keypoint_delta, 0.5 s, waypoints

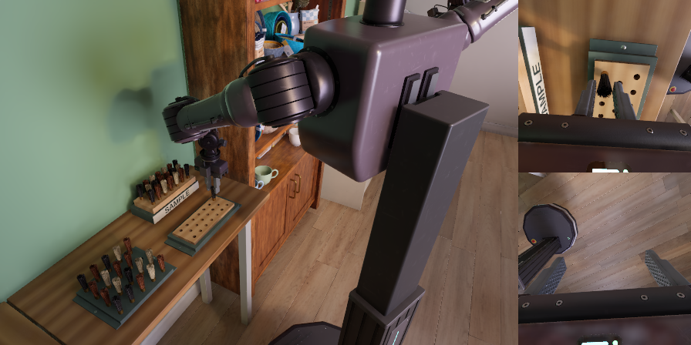R 610 349 1157, 0 100 0, 79 0 61, 110. L -161 755 1007, 0 100 0, 87 0 -50, 23. Base. Camera 839, 0 56 83, 100 -1 0

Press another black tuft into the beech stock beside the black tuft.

R499500500501500501501500501 L480440460505500497495500503 B500500500
